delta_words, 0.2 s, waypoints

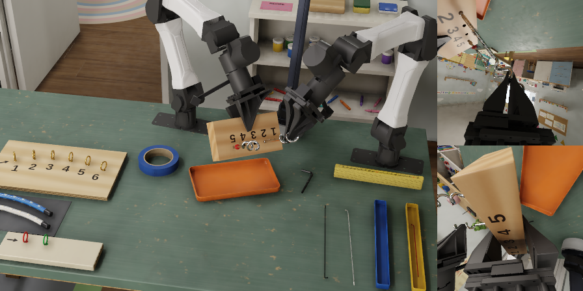R 76 1047 1518, 41 77 -49, -33 63 70, 45. L 179 993 1402, -65 63 -43, 61 9 -79, 6. Camera 1218, 1 59 81, 100 -1 0

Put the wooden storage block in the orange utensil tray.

R right 0 tipaway 0 close 10 L left 2 down 4 away 5 tipaway 0 close 6
